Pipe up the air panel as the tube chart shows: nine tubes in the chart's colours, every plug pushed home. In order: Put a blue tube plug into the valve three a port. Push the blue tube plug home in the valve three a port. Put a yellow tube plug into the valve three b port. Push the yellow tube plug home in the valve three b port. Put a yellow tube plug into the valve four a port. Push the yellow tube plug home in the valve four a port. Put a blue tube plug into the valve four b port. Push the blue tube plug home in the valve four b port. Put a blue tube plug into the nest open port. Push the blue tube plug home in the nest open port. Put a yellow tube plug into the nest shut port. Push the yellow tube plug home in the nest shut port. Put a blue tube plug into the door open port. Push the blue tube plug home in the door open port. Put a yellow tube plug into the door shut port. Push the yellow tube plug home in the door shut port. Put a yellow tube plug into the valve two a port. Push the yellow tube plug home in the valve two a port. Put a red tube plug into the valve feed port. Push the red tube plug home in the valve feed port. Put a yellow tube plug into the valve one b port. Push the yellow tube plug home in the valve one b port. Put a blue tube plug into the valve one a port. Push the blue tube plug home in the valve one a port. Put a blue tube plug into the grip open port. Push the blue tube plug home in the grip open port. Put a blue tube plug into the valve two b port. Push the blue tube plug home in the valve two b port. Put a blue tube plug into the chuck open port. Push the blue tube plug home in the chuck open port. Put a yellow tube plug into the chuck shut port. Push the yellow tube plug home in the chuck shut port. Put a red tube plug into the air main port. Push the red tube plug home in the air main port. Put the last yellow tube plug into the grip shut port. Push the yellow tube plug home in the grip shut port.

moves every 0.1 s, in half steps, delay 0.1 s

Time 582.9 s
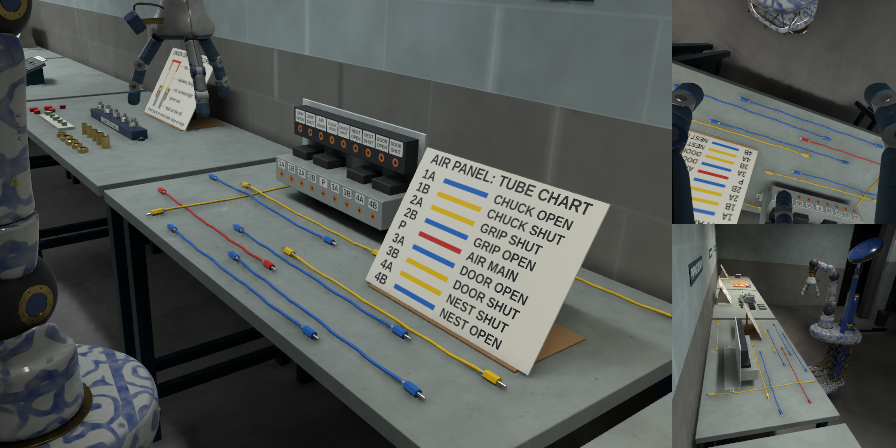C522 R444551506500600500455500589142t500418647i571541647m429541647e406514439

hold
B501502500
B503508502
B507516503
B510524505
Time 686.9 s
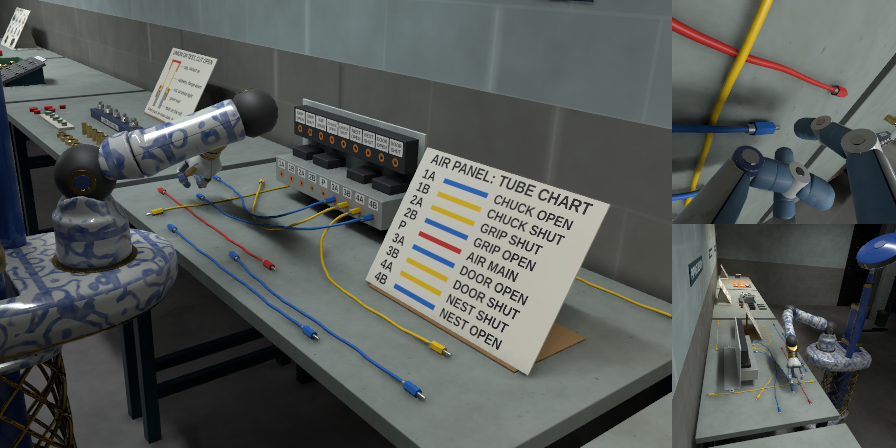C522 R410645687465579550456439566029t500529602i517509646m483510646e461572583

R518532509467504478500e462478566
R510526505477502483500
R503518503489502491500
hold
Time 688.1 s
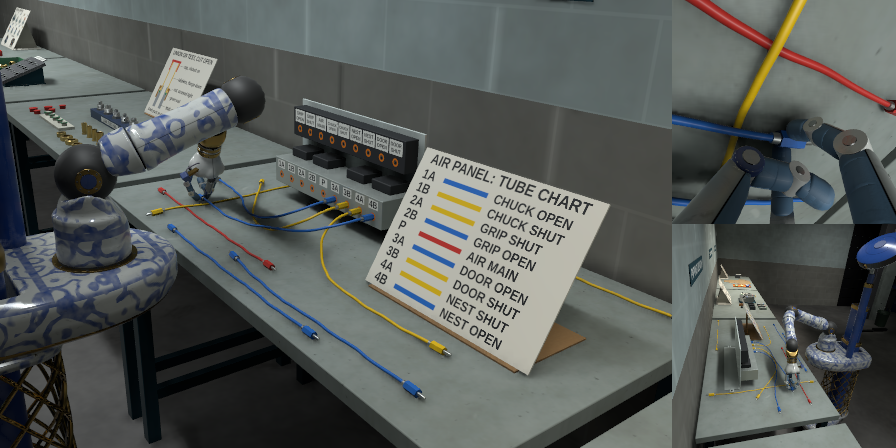C522 R413652689479593532450462578020t500529602i513503645m488503645e454569596

Ri478498488m522498488
Ri478499488
hold
hold
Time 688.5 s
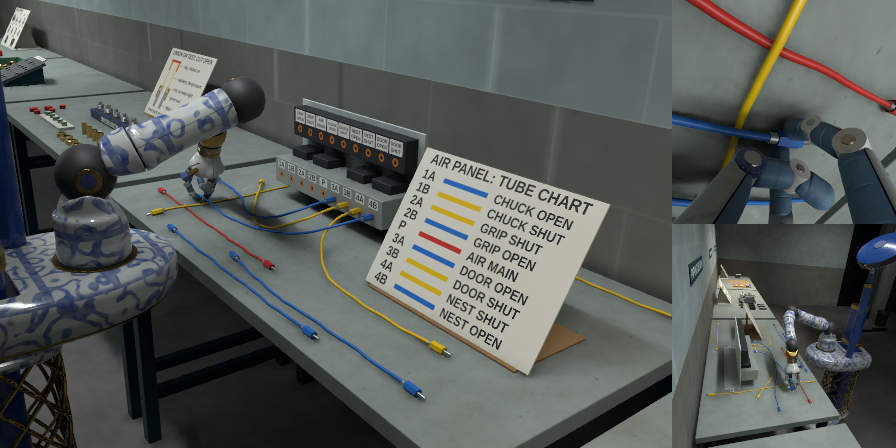C522 R413652689479593532450462578019t500529602i512501644m489502644e454569596

R500484500
R504462499
R516432492497510499500
R534412482494520500500e495452466
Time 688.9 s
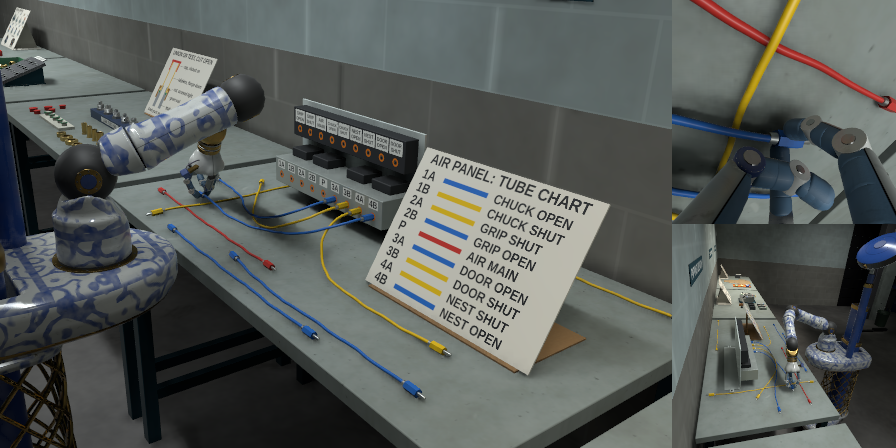C522 R414647688480593532451462578019t500529602i512501644m489502644e453565594

R557410468490530501500e496450453
R580422457487540500500e497450444
R594438448487552500500
R599450444487558500500
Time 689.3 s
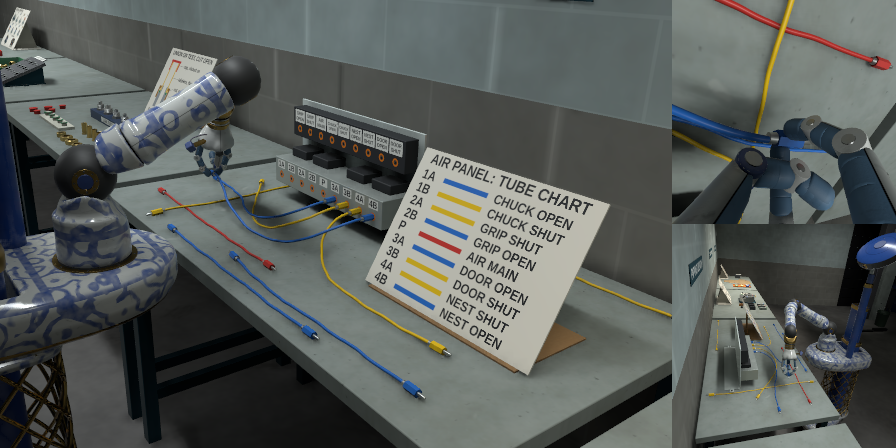C522 R427630681487595529472468590019t500529602i512501644m489502644e452554583

R605460442487558500500
R605462442489556498500e487464450
R605464442492556496500e487468451
R605464442495554498500e485470457
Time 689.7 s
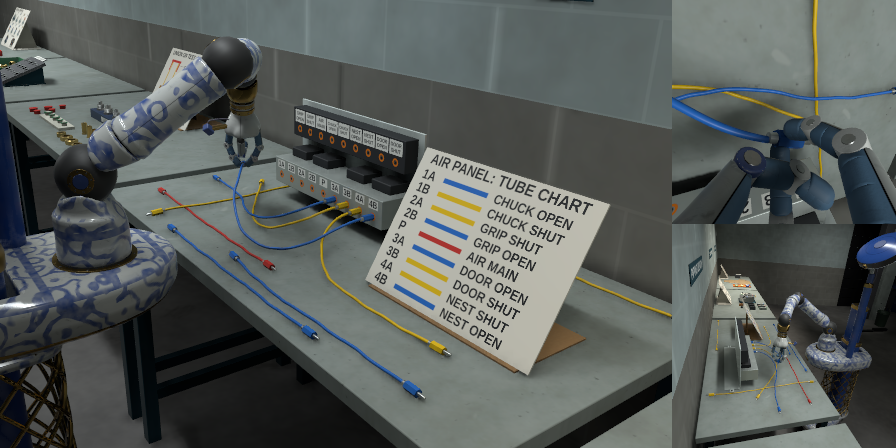C522 R446622670498597526506474596019t500529602i512501644m489502644e450547574

R604464441497554497500e482472462
R604464441496554495500e483476468
R605464442498554494500e484478472
R605464442501554496500e486482477
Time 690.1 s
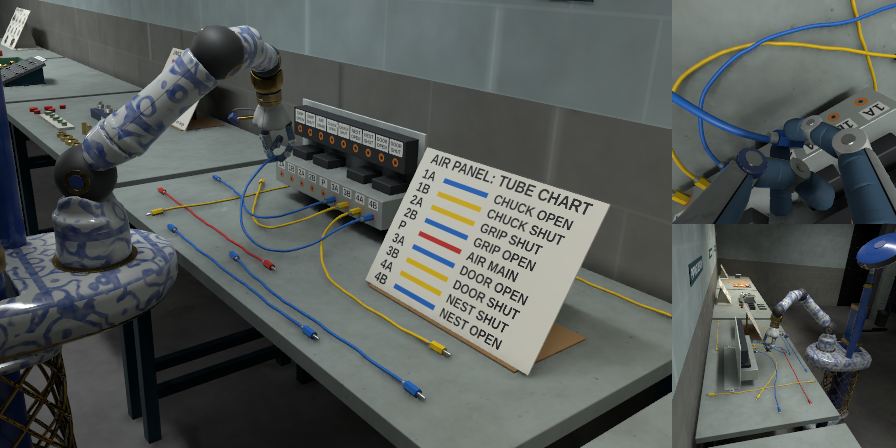C522 R471614657510597522547476585019t500529602i512501644m489502644e446541564

R603466443502556495500e487484481
R601468448504554492500e490490491
R595480474502540493500e507508508
R584494498501522496500
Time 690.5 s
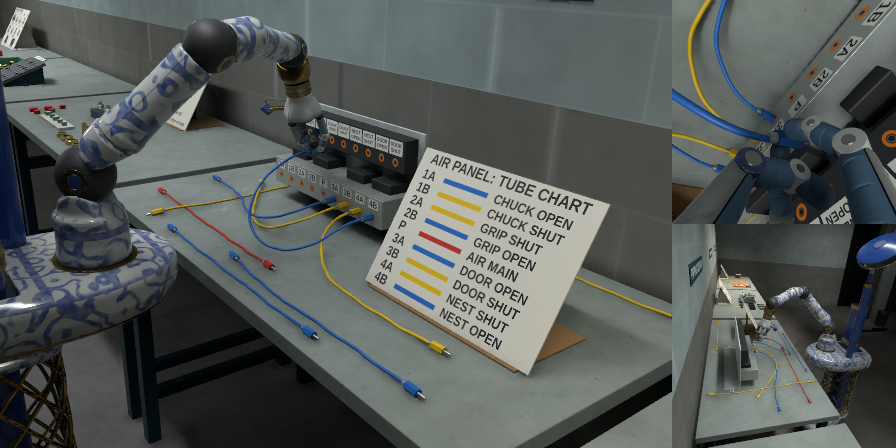C522 R490607647520596518572473564019t500529602i513501644m489502644e445539561

R560504515
R536506517
R515504512501500497500
hold
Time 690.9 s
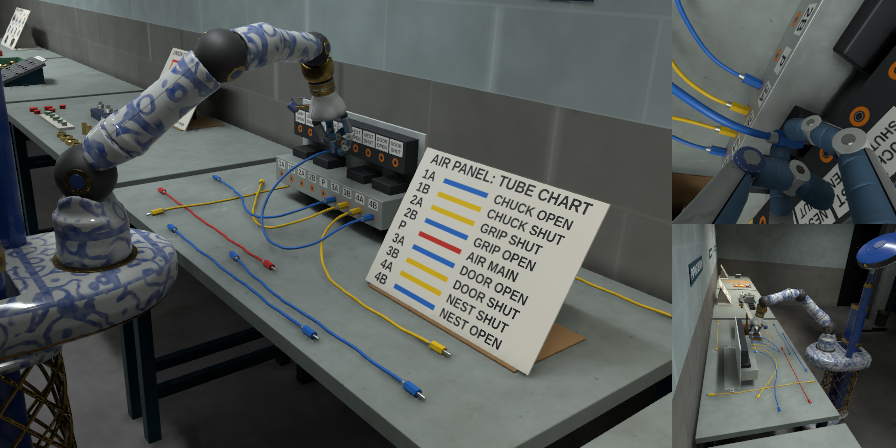C522 R504607648523596517578472556019t500529602i513501644m489502644e449544567

hold
hold
hold
hold
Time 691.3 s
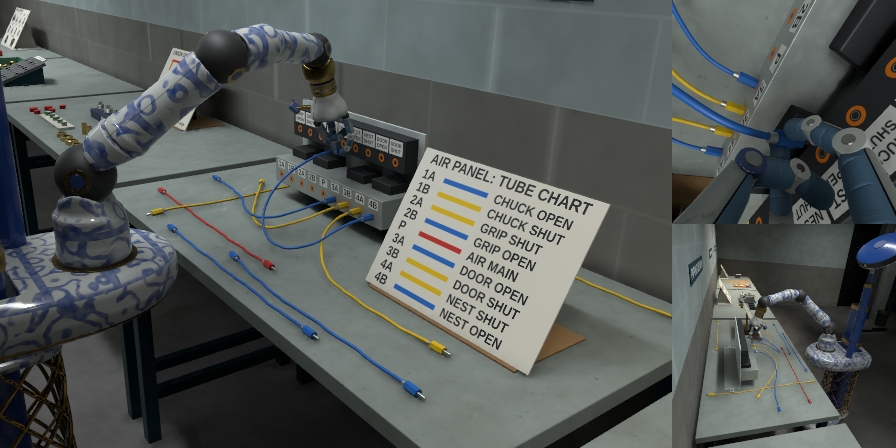C522 R504607648524596517578471556019t500529602i513501644m489502644e449544567

hold
hold
hold
hold
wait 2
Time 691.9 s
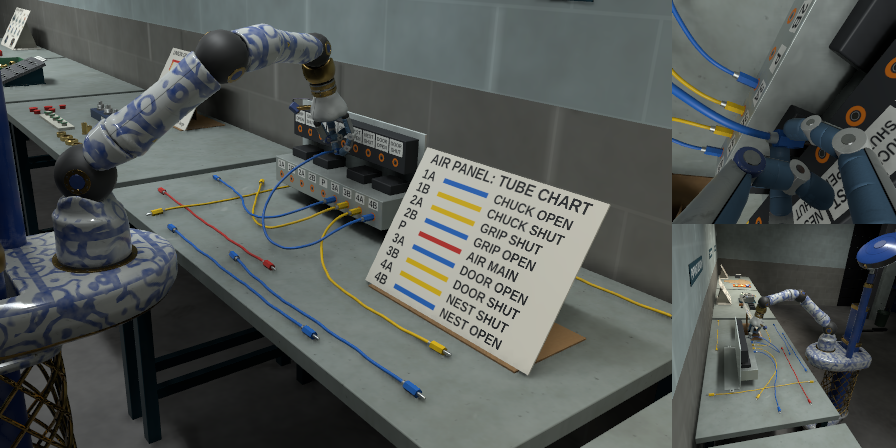C522 R504607649524596517578471556019t500528602i513501644m489502644e449544567

hold
hold
hold
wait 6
R506498500506502492500
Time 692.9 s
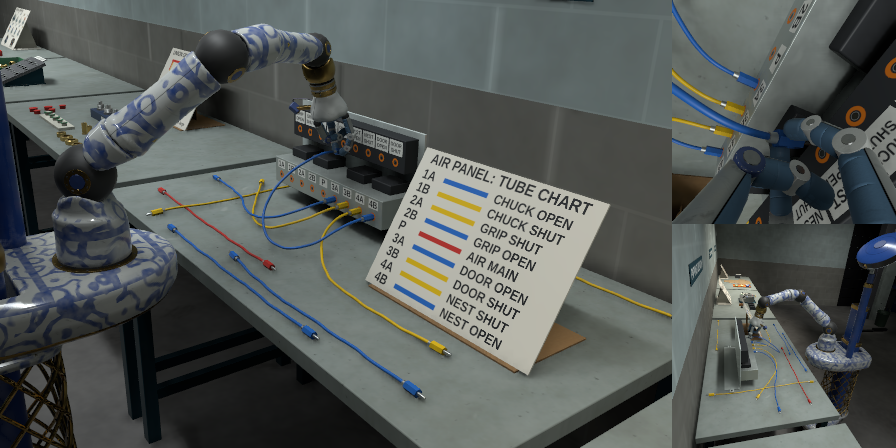C522 R504607649524596517578471556019t500529602i513501644m489502644e449544567

R511498501511502483500
R511496501512502481500
R511498502512500485500
R510500505
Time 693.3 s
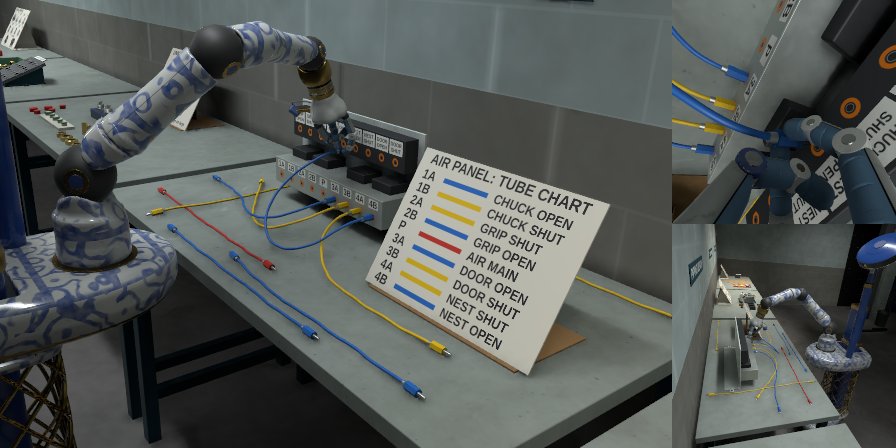C522 R506607649534591523575459553019t500529602i513501644m489502644e446540563

R508500504
R506500504
R506500504
hold
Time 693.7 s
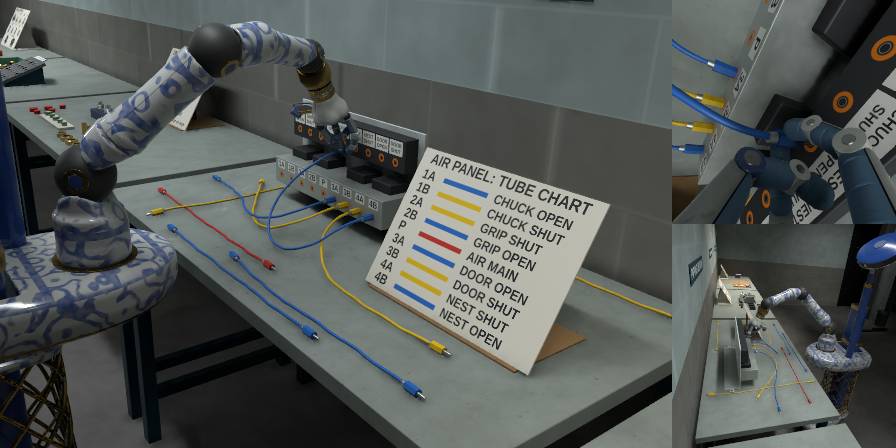C522 R508607650535590525574457552019t500529602i513501644m489502644e447541563

hold
R500498500
hold
hold
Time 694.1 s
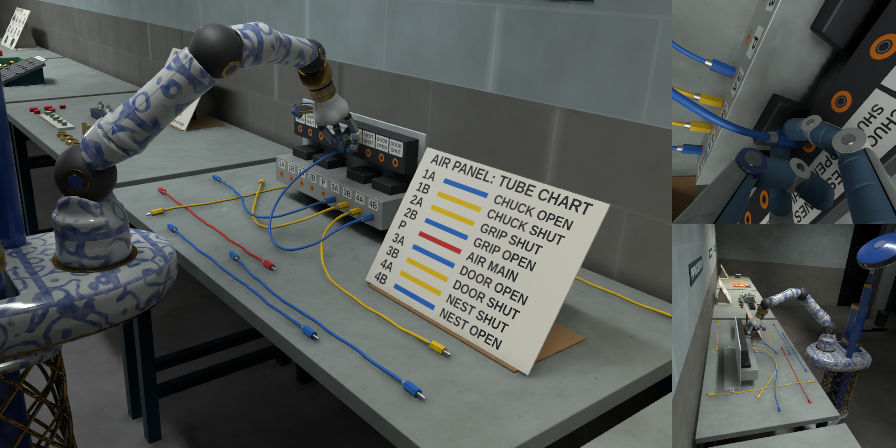C522 R508607650535590525574457552019t500529602i513501644m489502644e447541564

hold
hold
R503500501
R503500503
R506500504
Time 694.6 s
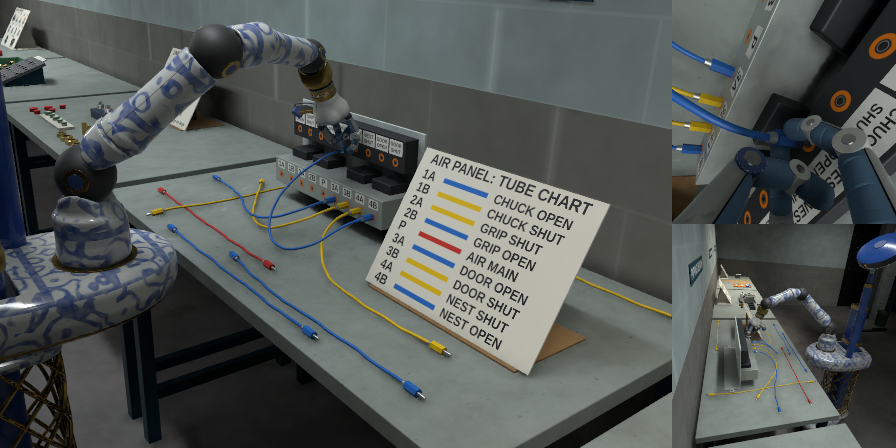C522 R509607651535590525574457552019t500529602i513501644m489502644e447542564

R506500504
R508500506
R508500506
R511502507
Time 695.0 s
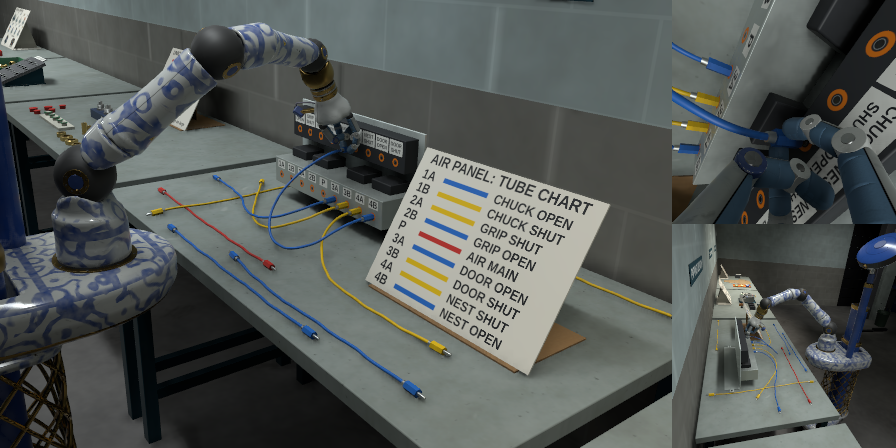C522 R510607651535590525574457552019t500528602i513500644m489501643e448542565

R508502506
R503500503
R500500500
hold
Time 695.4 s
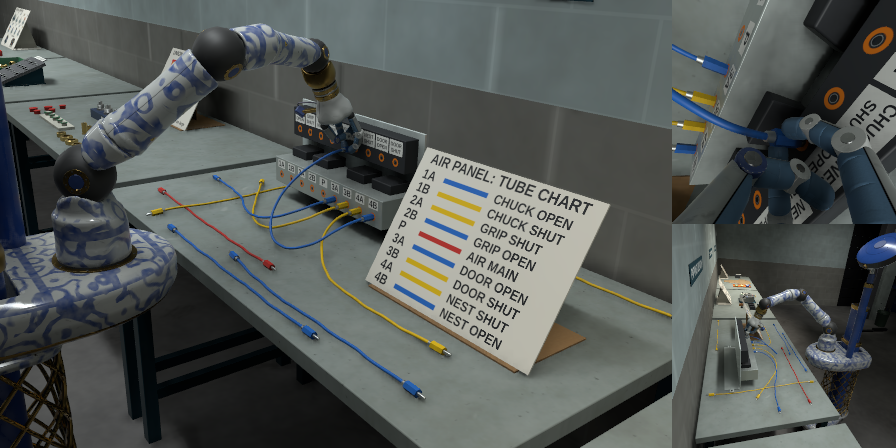C522 R510607652535590525574457552019t500529602i513499644m489500643e448543566

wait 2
Ri498503498m502503498
Ri509505499m491505499
hold
Rt500500499i509505498m491505498
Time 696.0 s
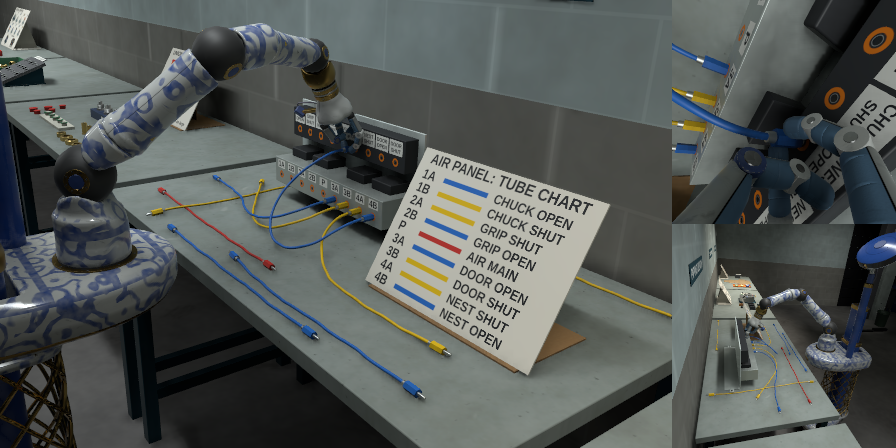C522 R510607652535590525574457552021t500528602i515501643m488501642e448543566

Rt500499498i504505501m494505501
Ri498504503m499504504
Ri495503504m504502504
Rt500500501i495502503m505501503
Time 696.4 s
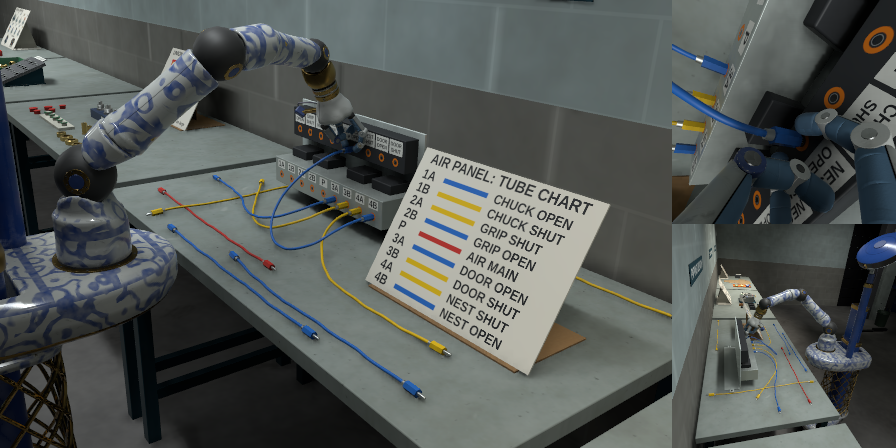C522 R510607652535590525574457552033t500528601i522507644m479508642e448543566

Rm503501502
Rt500501502
Ri499500500
hold
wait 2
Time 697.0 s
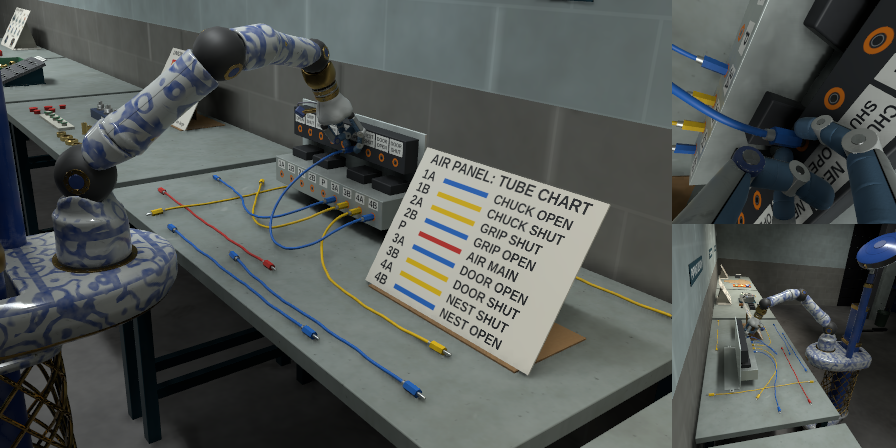C522 R510607652535590525574457552029t500529603i517509646m483510646e448543566

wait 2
R487502494504500494500
R476502487507500489500e479474469
R471500483507500489500
R478502486506498492500
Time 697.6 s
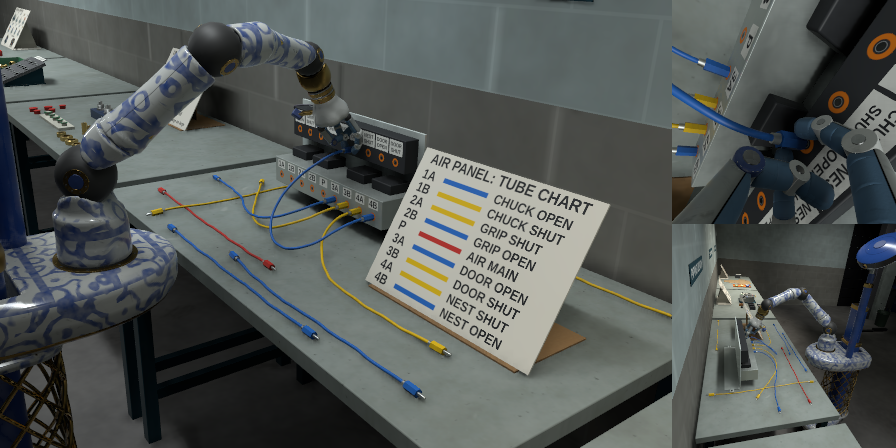C522 R508607651539588527572453551029t500529603i517509646m483510646e446540563

R487502494
hold
hold
hold
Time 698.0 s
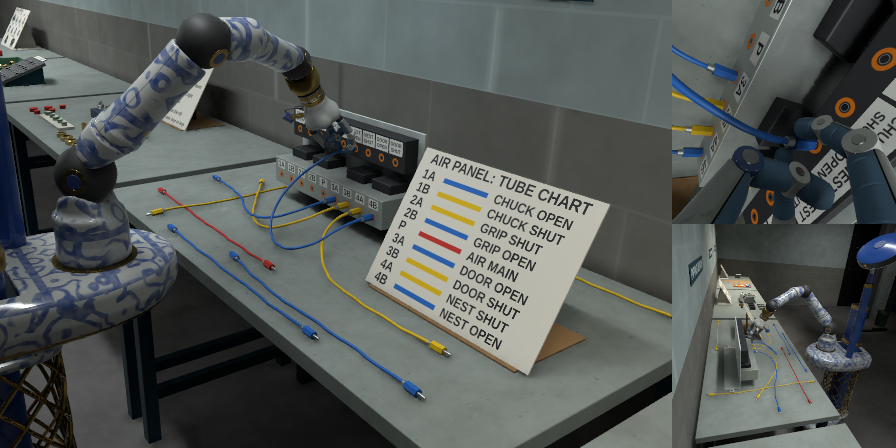C522 R505607649542586530570449550029t500529603i517509646m483510646e443537559

hold
Ri491496500m509495500
Ri485492494m515491494
Ri484491493m516491493
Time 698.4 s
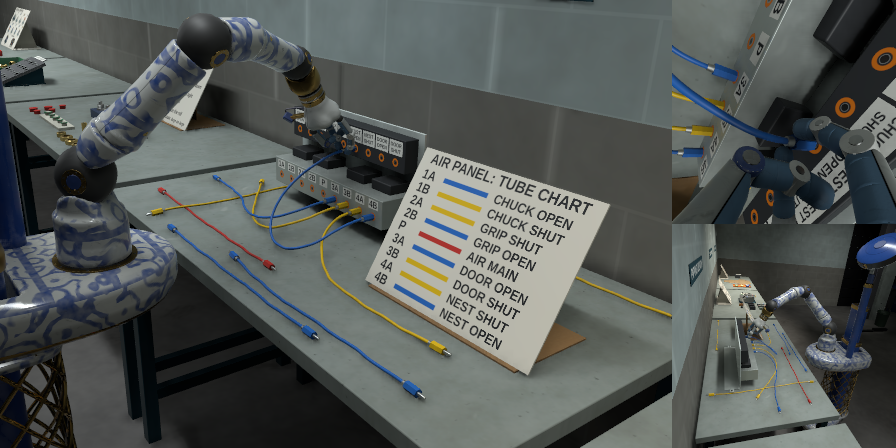C522 R505607649542586530570449550021t500529603i511506646m488506647e443537559

Ri482490489m519491488
Ri482492488m519493488
Ri482493488m520495488
hold
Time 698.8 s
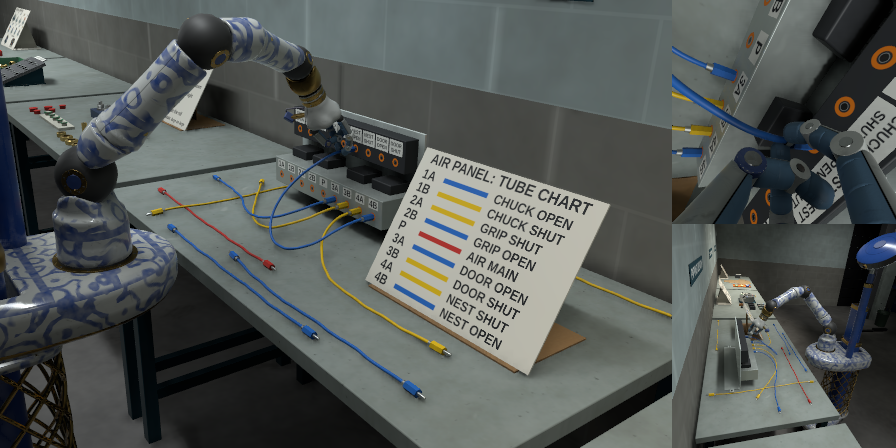C522 R505607649542586530570449550016t500528602i509503644m490502645e443537560

Rt500499499
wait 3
R505498502
R511498507
R516498509
R518498511
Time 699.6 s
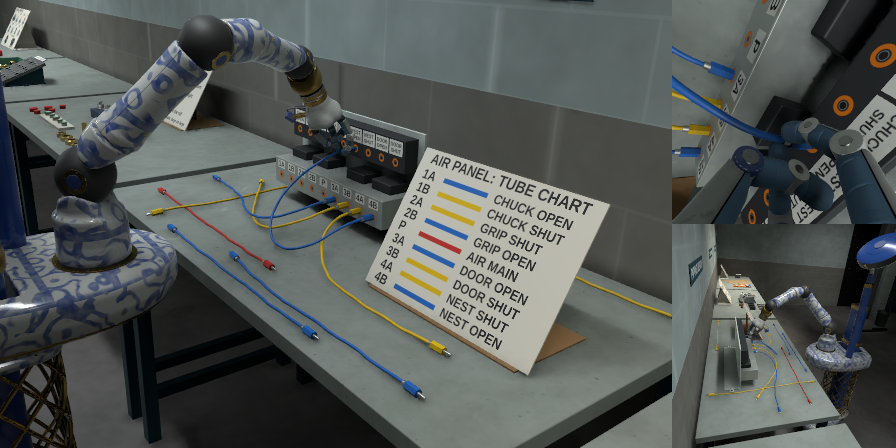C522 R506607650542586530570449550016t500528602i510500643m490499643e444538560

R521498512
R522500514t500500499
R522500514i482504493m518506493
R521500512i483506494
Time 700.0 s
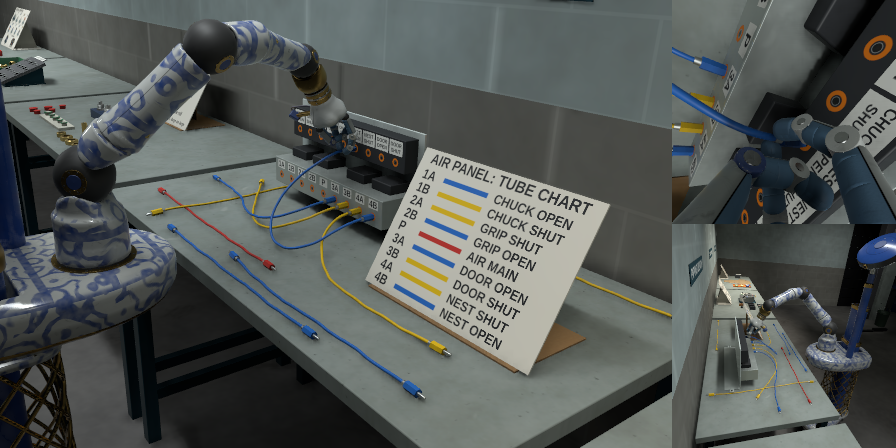C522 R509607651541586530570449550019t500528602i510492640m491492641e445539562

R516502509
Ri482505493m519507493
Rt500501501
hold
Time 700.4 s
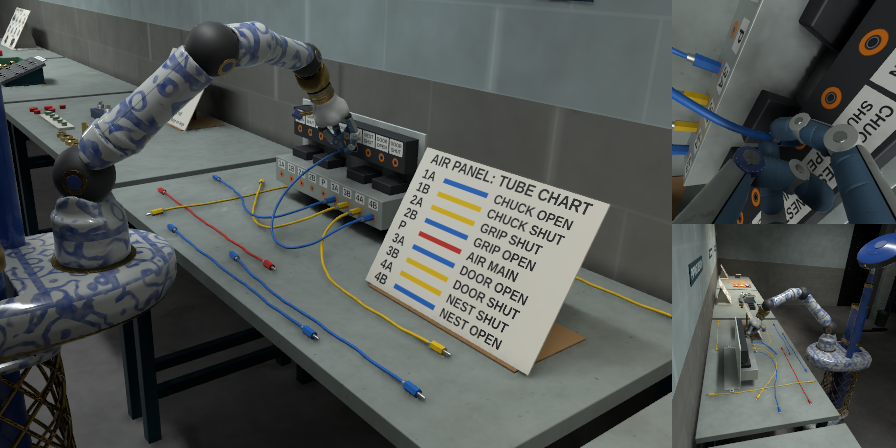C522 R510606652541586529570449550021t500528601i510490640m490490640e446540563

R508504506
R500504500
R489506493
R486506490
R486504490
